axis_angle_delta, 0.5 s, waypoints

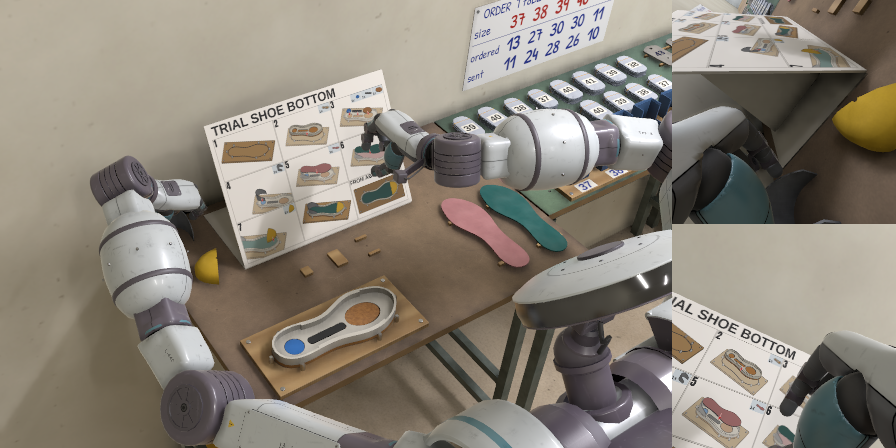R 815 -112 213, 52 7 -85, 85 -16 50, 19, tips 21 30 153, 23 86 155, 8 54 92. L 1011 243 50, 42 0 -91, -4 100 -2, 51, tips 22 -9 153, 21 -107 155, 8 -55 93. Base. Camera -260 717 1249, 61 -42 -67, -55 -84 3

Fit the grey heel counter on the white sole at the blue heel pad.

right position: 0.0 0.0 0.0; gripper: 2.0; thumb: 0.0 0.0 0.0; index: 0.0 0.0 0.0; middle: 0.0 0.0 0.0
left position: -0.1 -0.1 -1.4; rotation: 0.54 -0.68 -0.50 0.1; gripper: 5.1; thumb: 0.0 0.0 0.0; index: 0.0 0.0 0.0; middle: 0.0 0.0 0.0
base: 0.0 0.0 0.0
